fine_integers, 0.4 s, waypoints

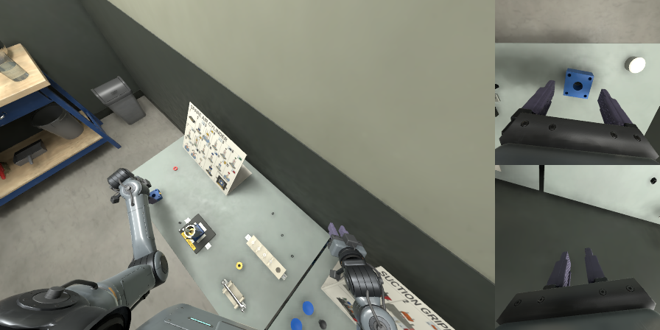R 363 -299 194, 71 0 -71, 0 100 -1, 30. L 318 548 63, 0 0 -100, 65 76 0, 82. Base. Head 15 64. Camera 220 16 872, 42 11 -90, 26 -97 0
36336,-29936,19449,-76,23571,-40,2970,31757,54842,6297,-10862,-29474,-26,8236,0,0,0,2622,11171

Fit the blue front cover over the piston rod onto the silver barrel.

36337,-29953,19422,-75,23572,-41,2970,31877,54894,2509,-10942,-29386,40,8236,5,1,-1,2638,11173
